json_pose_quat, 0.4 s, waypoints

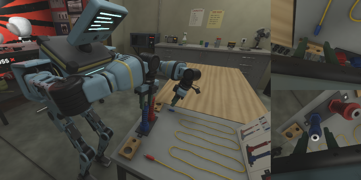R 529 -48 157, 0 0 -100, 35 94 0, 41. L 618 185 67, -35 -2 -94, 12 -99 -2, 42. Base. Camera 721 -535 497, -41 80 -45, 89 46 1
{"right": {"position": [0.529, -0.048, 0.157], "rotation": [0.002, -0.180, -0.984, -0.001], "gripper": 0.041}, "left": {"position": [0.618, 0.185, 0.067], "rotation": [0.002, 0.982, 0.060, -0.178], "gripper": 0.042}, "base": [0.000, 0.000, 0.000]}

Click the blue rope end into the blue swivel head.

{"right": {"position": [0.528, -0.047, 0.158], "rotation": [0.003, 0.267, -0.964, 0.000]}, "left": {"position": [0.619, 0.186, 0.065], "rotation": [0.001, 0.983, 0.060, -0.175]}}
